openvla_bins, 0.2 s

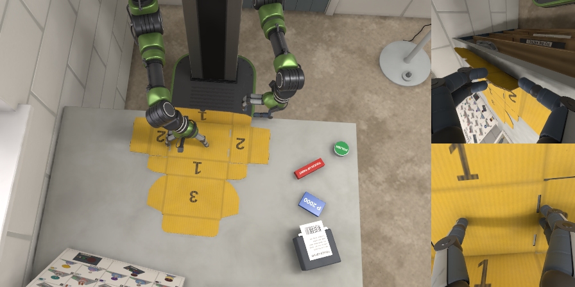R -106 -4 1491, -1 38 93, -100 -8 2, 126, tips 0 -72 146, 12 70 147, -12 71 146. L 121 -118 1494, -75 28 60, 65 42 63, 46, tips 0 32 130, 12 -31 131, -12 -32 131. Base. Camera 1435, -1 -31 -95

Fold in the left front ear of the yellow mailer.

128 128 128 128 128 128 224 128 128 128 128 125 128 128 130 127 110 131 126 128 128 128 93 128 128 128 128 128 128 128 128 128 128 128 128
